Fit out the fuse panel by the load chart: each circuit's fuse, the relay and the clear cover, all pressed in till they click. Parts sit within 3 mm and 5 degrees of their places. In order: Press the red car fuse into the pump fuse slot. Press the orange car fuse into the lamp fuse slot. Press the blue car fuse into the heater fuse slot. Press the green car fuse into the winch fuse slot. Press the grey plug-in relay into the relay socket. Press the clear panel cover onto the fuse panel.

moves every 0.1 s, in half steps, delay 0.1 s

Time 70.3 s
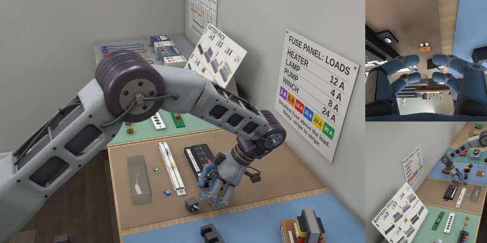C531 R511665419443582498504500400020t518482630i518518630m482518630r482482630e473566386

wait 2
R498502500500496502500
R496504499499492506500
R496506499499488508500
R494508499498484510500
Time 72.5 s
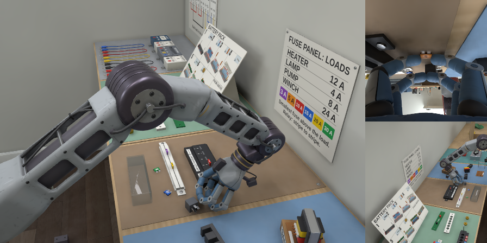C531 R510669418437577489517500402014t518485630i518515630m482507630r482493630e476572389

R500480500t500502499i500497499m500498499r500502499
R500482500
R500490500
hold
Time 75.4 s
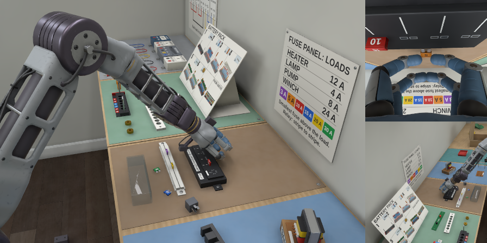C531 R531664468568571518474501596013t518486631i518515631m482506630r482494630e444553406

R496506497500500502500
R497496495499500508500r500503498
R498492498495500515500
R500490498494500523500
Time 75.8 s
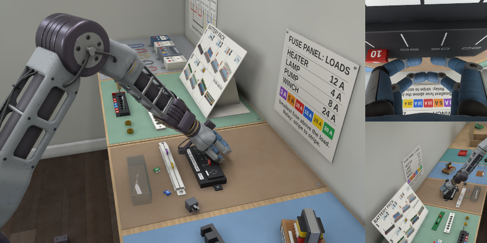C531 R530666468567572518474500596013t518486631i518515631m482506631r482494631e444553406

R498492500493500525500
R496492499493500527500
R494494499491500529500
R492496499490500533500
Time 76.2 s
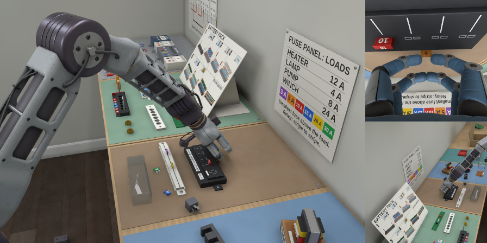C531 R529664468554583514474500597013t518486631i518515631m482506631r482494631e445553404

R488500498492498533500
R490500500495498528500
R494500501497500516500
R498494500497500508500
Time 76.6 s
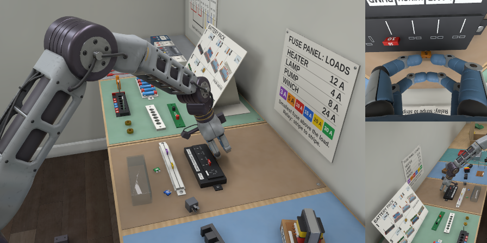C531 R527664467535593510473500596013t518486631i518515631m482506631r482494631e449555404

R500484498
R498476500
R492476501
R477482504
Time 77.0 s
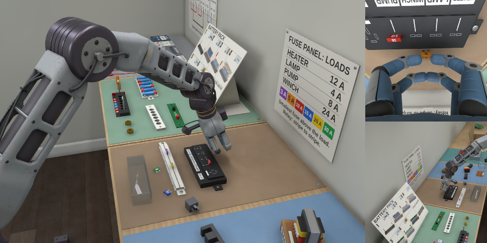C531 R527661467531595508473500596013t518486631i518515631m482506631r482494631e449554403

R458492507
R456498508
R470502507
R486502501
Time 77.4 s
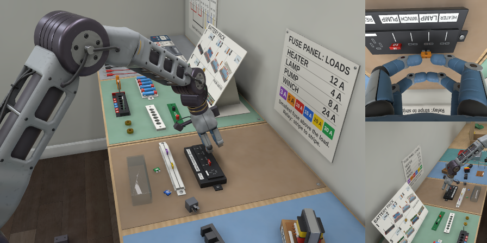C531 R520659468532594508473500596013t518486631i518515631m482506631r482494631e444551403

hold
hold
R500502500
hold
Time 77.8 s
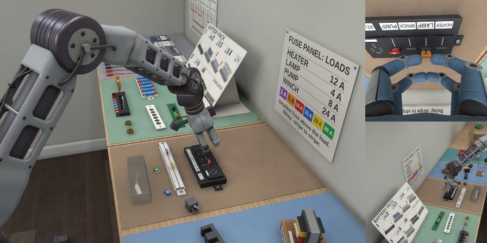C531 R518659468532594508473500596013t518486631i518515631m482506631r482494631e443551403

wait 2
R500500500503500492500
R498502500504498487500
R496506501
R498510502
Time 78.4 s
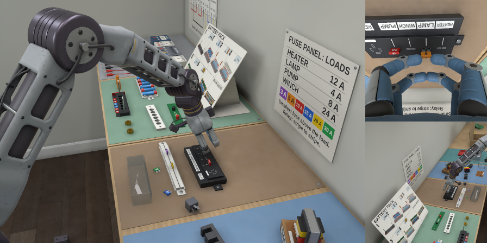C531 R518659468536593510473500596013t518486631i518515631m482506631r482494631e442550402

R500508500
R500504500
hold
hold
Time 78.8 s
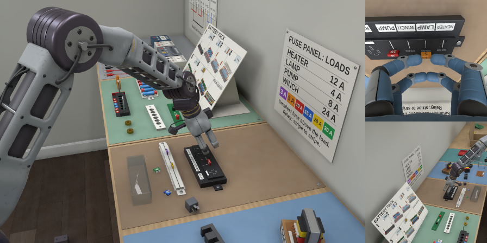C531 R518660469537592510473500596013t518486631i518515631m482506631r482494631e442550403

R502504500496500511500i500494497m500496498r500504498
R504508501494500523500t500504498i500493496m500495497r500505497
R506508501492500531500
R502508500491500529500
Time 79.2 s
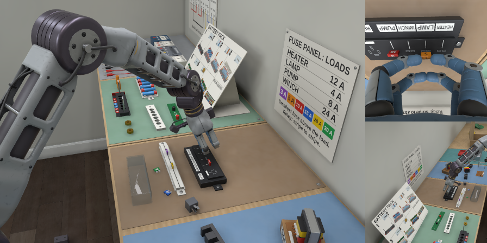C531 R518661469530595508473500596013t518486631i518515631m482506631r482494631e445552403

R502506500495500519500
hold
hold
R500508500t500505498i500491496m500494497r500506497
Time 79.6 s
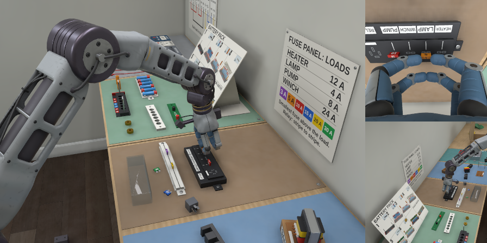C531 R518662469516599505473500596013t518486631i518515631m482506630r482494630e449556405

R500512500t500508496i500488493m500490494r500510494
R500516500t500509495i500486492m500488492r500512492
R500520500
R500522500i500486493
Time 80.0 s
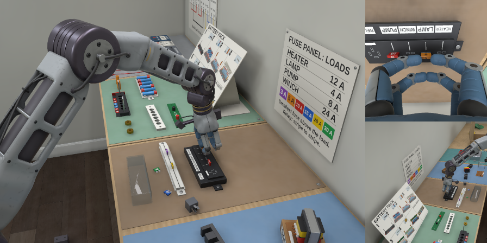C531 R518662469516599505473500596013t518486630i518515630m482506630r482494630e449556405

R500524500
hold
hold
R500508500t500507498i500489496m500491495r500509495
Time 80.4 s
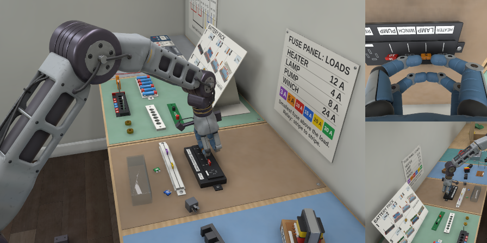C531 R518664469516599505473500596014t518486629i518516630m482506630r482494630e450557406

R500502500t500502499i500496498m500497498r500503498
R500498500t500499500i500499500m500501500r500499500
R500496502500500502500i500501500
R502494500495500517500t500499500m500501500r500499500
R502494500490500531500t500501501i500499501m500503500r500497500
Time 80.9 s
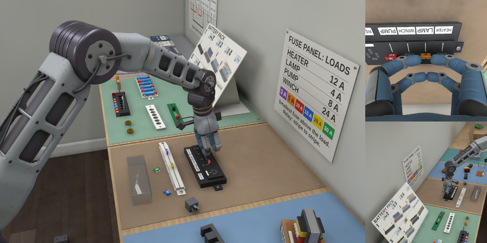C531 R518663469514599504473500596014t518485630i518515630m482507631r482493631e450557406

R502498500493500525500i500496501
R500500502
R500502500t500501500i500498500
Rt500503499i500498498m500497498r500503498
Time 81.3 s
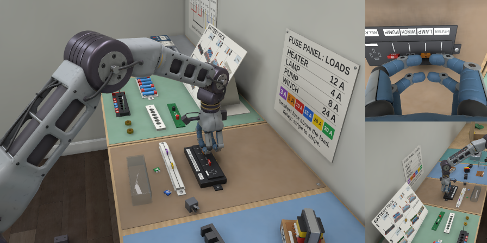C531 R518663469500600500473500596011t518486631i518513631m482510631r482490631e455563408

R500504500t500502500i500498500m500501500r500499500
R500506500i500498500m500499500r500501500
R500514500t500503499i500495498m500496498r500504498
R500520500t500501500i500499500m500501500r500499500
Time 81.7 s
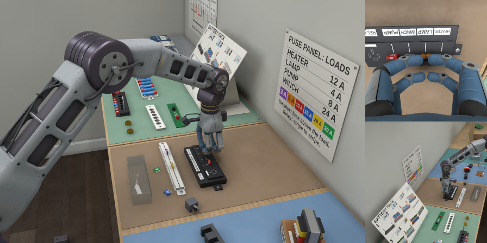C531 R518664469500600500473500596006t518488630i518511630m482509630r482491630e455563408

R500526500t500501500i500498499m500499499r500501499
R500528500t500502500i500497499m500496498r500504498
R500528500t500503501i500494499m500492496r500508496
Rt500502502m500492496r500508496
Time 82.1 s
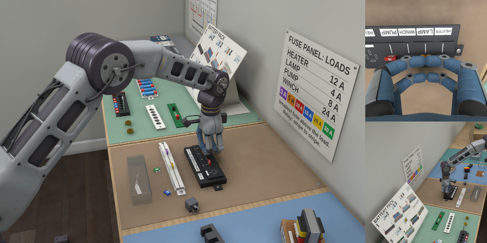C531 R518665469500600501473499596000t518493625i518506625m482507629r482493629e456564408

hold
Rm500494497r500506497
R498522498t500501503i500497502m500495497r500505497
R498520498
R498514498t500500503
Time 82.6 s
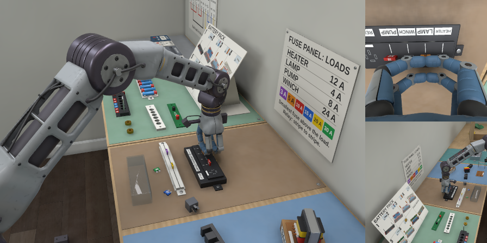C531 R518665469499600500473499596000t518493625i518505625m482506629r482494629e456564408

R498506500i500498502m500496498r500504498
R498498500t500500503m500497498r500503498
R494486497498504498500t500499503i500499502m500498499r500502499
R487476494500510498500i500500502m500499500r500501500
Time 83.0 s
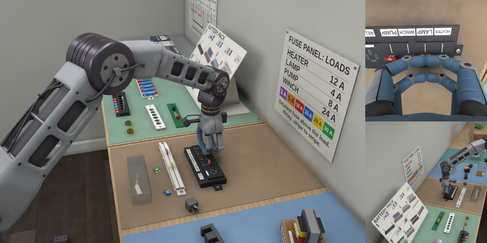C531 R518665469499600500473500596000t518493627i518505627m482506629r482494629e456564408

R466468486500528498500t500494506i500507507m500506506r500494506
R443464476500548500500t500478515i500521513m500523514r500477514
R418460467500566500500t500469516i500531515m500531515r500469515
R403460461502580502500t500471511i500532512m500532512r500468512
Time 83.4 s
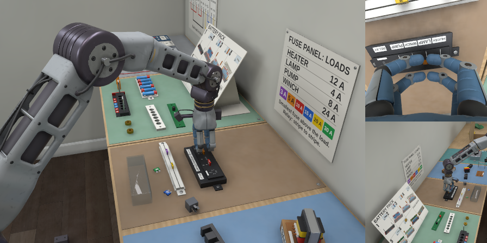C531 R511659466500600500492500600010t518486635i518512635m482512635r482488635e450556405

R394460457502588502500
R394466457500590502500m500510502r500490502
R392474456500590502500
R392482456500590502500t500499500
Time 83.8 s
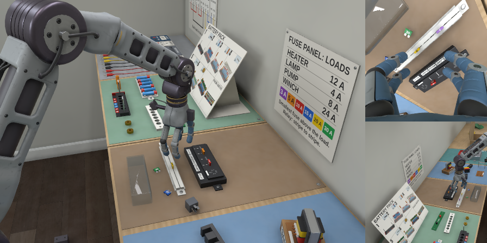C531 R490651457500600500550500587069t518457647i518543647m482543647r482457647e435542395

R394486457500588502500
R403490461500582502500
R426494471500564502500
R451496479500544502500
